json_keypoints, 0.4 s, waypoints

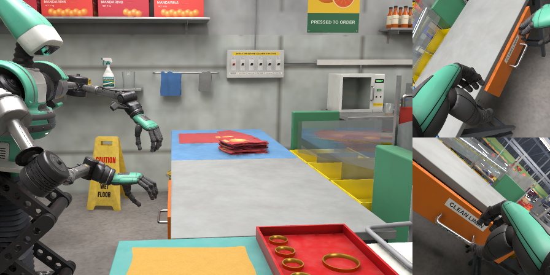R 441 -28 771, 48 1 -88, 87 5 48, 44, tips 15 20 125, 21 74 125, 4 83 125, -13 74 121, -28 77 110. L 434 221 905, 0 -1 -100, -82 58 0, 50, tips 15 -14 124, 21 -80 125, 4 -79 125, -12 -80 121, -28 -82 109. Base. Camera 547 -1490 1240, 7 98 -17, 100 -7 0
{"right": {"points": [382.8, -29.2, 875.8, 412.9, -29.7, 755.4, 468.6, -26.4, 786.2], "thumb": [15.0, 19.6, 124.6], "index": [21.0, 74.2, 125.5], "middle": [4.0, 82.6, 125.5], "ring": [-12.9, 74.4, 121.5], "little": [-27.6, 76.9, 109.6]}, "left": {"points": [433.8, 221.4, 1025.1, 405.0, 240.8, 905.0, 462.4, 200.3, 905.2], "thumb": [15.3, -14.1, 124.2], "index": [21.2, -79.6, 125.3], "middle": [4.0, -79.3, 125.1], "ring": [-12.3, -79.8, 121.4], "little": [-27.7, -81.9, 109.4]}, "base": [0.0, 0.0, 0.000]}

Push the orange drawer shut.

{"right": {"points": [372.3, -83.5, 949.3, 381.9, -83.6, 825.9, 438.0, -71.6, 845.1], "thumb": [15.1, 18.8, 124.6], "index": [21.0, 74.5, 125.4], "middle": [4.0, 74.8, 125.8], "ring": [-12.8, 75.1, 121.4], "little": [-27.6, 77.3, 109.6]}, "left": {"points": [434.0, 221.2, 1025.0, 405.3, 240.6, 904.9, 462.5, 200.2, 905.1], "thumb": [15.2, -14.4, 124.1], "index": [21.3, -79.7, 125.4], "middle": [3.8, -80.0, 125.2], "ring": [-12.3, -79.9, 121.5], "little": [-27.3, -81.0, 109.0]}, "base": [-0.1, 0.0, 0.000]}
